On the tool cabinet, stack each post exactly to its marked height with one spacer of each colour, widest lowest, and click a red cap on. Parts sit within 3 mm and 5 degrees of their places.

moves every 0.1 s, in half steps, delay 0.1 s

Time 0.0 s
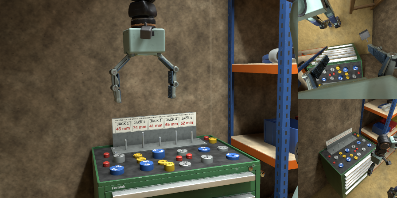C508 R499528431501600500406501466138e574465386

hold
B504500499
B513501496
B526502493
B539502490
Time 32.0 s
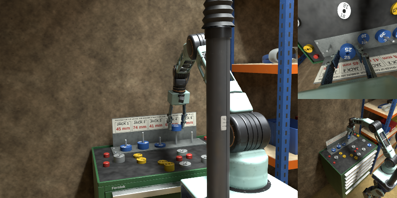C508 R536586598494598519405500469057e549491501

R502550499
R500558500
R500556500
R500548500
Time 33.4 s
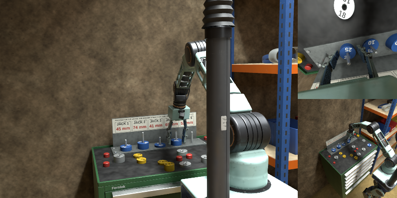C508 R536604598494598519405500469070e548496506

R506454494500502500500
R525444480500504500500
R544454460500506500500
R564470445500510500500e519450451
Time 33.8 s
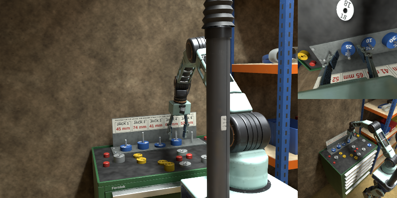C508 R540595595494598519404500471070e551489500

R573488433500512500500
R575502432499512498500
R579508432497514499500
R576510434498516501500
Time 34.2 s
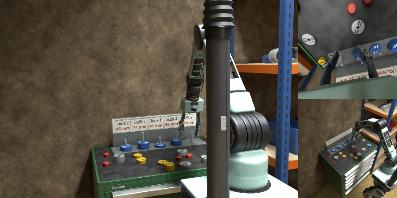C508 R557593579496598520402500480070e556479489

R579512432498518501500
R577510431499516498500
R577510431499516498500
R578510431497516499500
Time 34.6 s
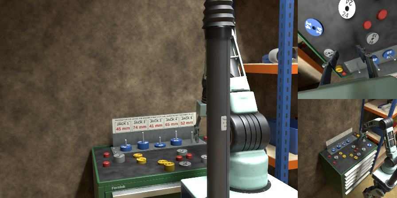C508 R572595566498598521400500491070e562474480

R578510433497514499500
R575512437499512498500
R568516441500510500500
R548518458500506500500
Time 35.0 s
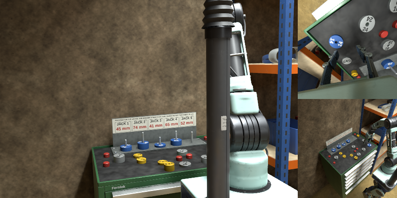C508 R590598550500598521400500502070e568470474

R526520477497504499500
R510514490
hold
hold
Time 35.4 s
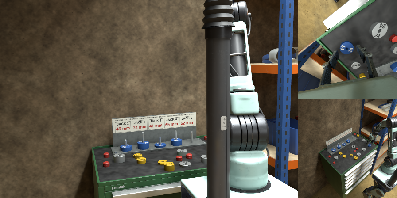C508 R593601547500598520400500504070e569471474

hold
R498514501
R498528501
R498530501
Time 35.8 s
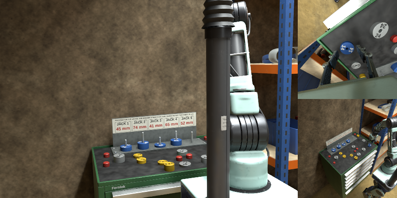C508 R593603547501598519400500504070e569472476

R500522500
hold
hold
hold
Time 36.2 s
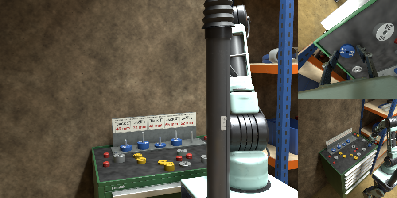C508 R593606547501598519400500504070e570473478

R500500500502500499476
hold
R498500501500500500500
hold
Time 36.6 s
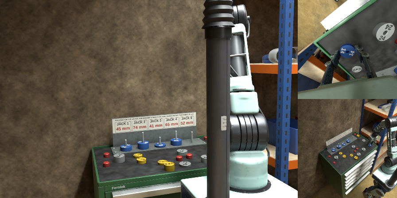C508 R593606547501598520400500504057e570472478

R500500500
hold
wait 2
R493482508
R486464521500498500500
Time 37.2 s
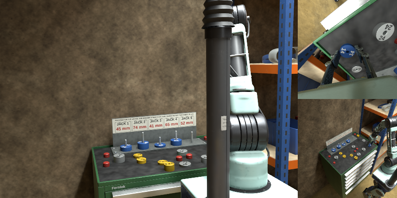C508 R593605548501598520400500504057e569472478

R471454547500494500500
R456456567500492500500
R450464579500490500500
R447468583503486501500
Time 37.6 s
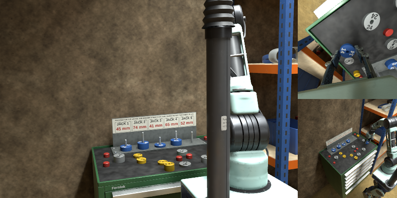C508 R585596561500598519400500498057e565473480

R446470581503486501500
R446470581501486502500
R448472580501486502500
R449472582503486501500
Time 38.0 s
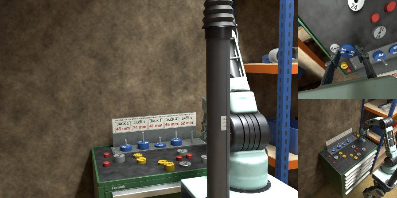C508 R573590579497598519401500487057e562479489

R450472579503486501500
R446472581502486499500
R450476579502490499500e476544549
R455484572503492501500
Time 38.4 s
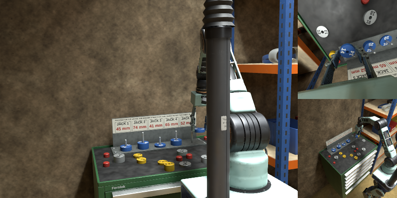C508 R561585598496598518403500478057e558488500

R468498551503494501500
R483508527
R494508510503498501500
hold
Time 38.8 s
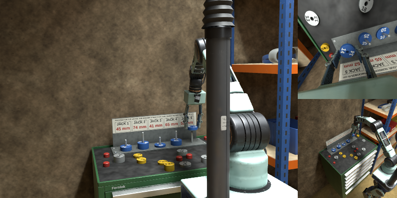C508 R557586604495598519403500475057e557493505

hold
R500496500
R499500498
R499510498
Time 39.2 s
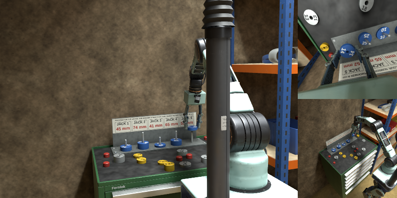C508 R557587604495598519403500475057e557493505

R499520498
R500530500
R500538500
R500552500
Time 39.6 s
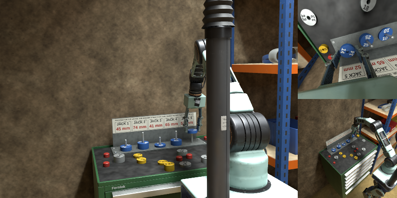C508 R557594603495598519403500475057e557495507

R500560500
R500550500
R500532500500500500513
R500514500
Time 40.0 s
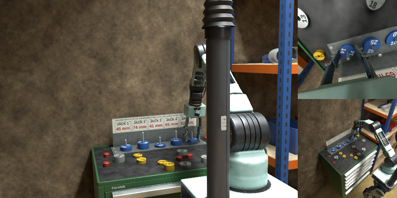C508 R557604604495598519403500475064e557498510

hold
hold
hold
hold
R507482496
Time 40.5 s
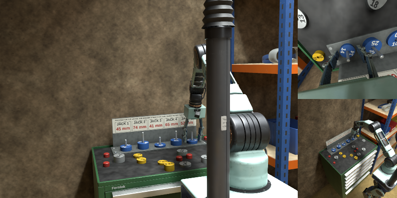C508 R557604603495598519403500475070e557499510

R515464490
R535460472500502500500
R553472455500502500492
R568486445500502500500
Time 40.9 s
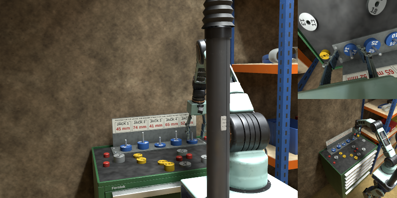C508 R566597596495598520403500476064e560492504

R572498441500502500500
R576504439
R573504442497502499500
R570508444497504499500
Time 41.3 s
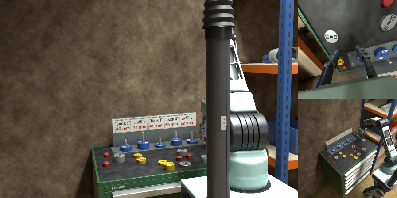C508 R582597583495598520403500478062e567484496

R562512451
R543514466
R525516482
R510512493
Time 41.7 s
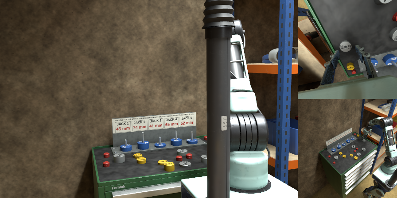C508 R590601577495598519402500478062e572482493

hold
R500500500
hold
R500502500
R500514500
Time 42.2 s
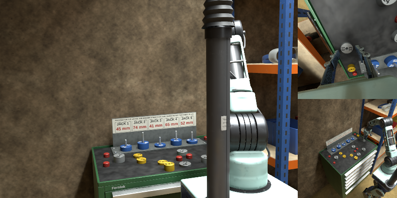C508 R590601577496598519402500478062e572482494

R499528498
R499530498
R500522500
R500510500
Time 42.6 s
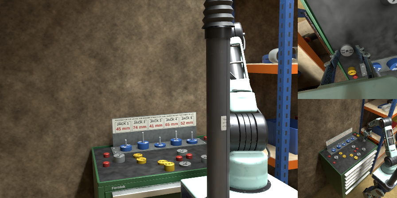C508 R590606577496598519402500478062e572484496

hold
hold
R500500500500500500476
hold
hold
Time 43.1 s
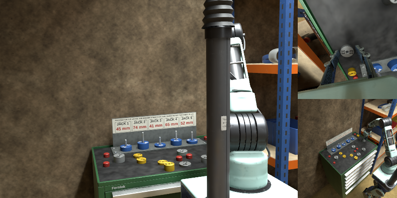C508 R590607576496598519402500478056e572484496

hold
hold
hold
hold
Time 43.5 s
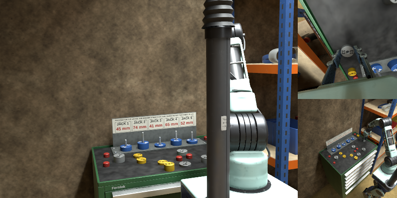C508 R590607577496598519402500478049e572484496

hold
R485480501
R466460500
R435452501
R408460502500498500500
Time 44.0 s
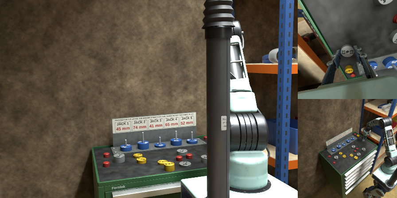C508 R580599577496598519402500478049e568481493

R394468505
R392470506500498500500
R393472503501496502500e451494485
R391474504e452498487
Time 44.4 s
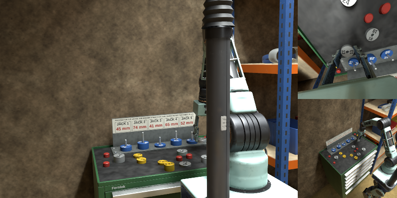C508 R557593578495598519403500476049e558479489

R389472505501498502500
R393472503500496500500
R390472502
R391474504500496500500
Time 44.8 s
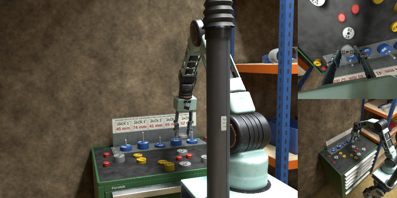C508 R536588579495598519403500475049e548480487

R389474505
R393474503501496502500
R393472503
R394472505499498503500
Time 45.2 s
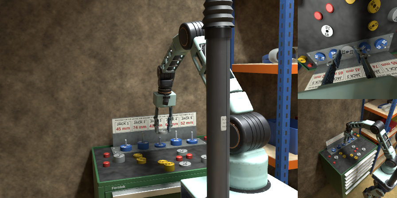C508 R512582580495598519404500472049e540483487

R394474505500498500500
R393476503500496500500
R391482504
R391492504501498502500
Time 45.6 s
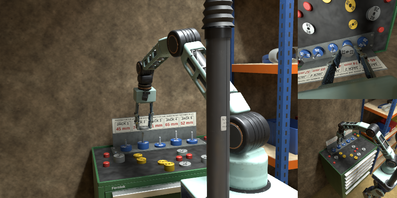C508 R489577581495598519404500471049e529490491

R407522505501498502500
R427544503
R459550504
R483540502
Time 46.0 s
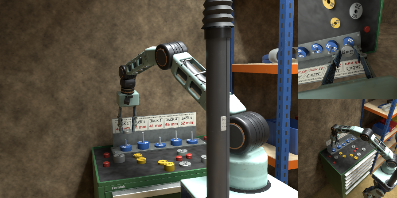C508 R473585582494598519405500470049e521499495

R497520499
R502506499
hold
hold
hold
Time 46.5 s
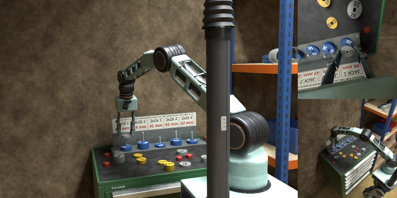C508 R472588582494598519405500470049e521500495

R500508500
R498516501
R498522501
R500524500
R502530499
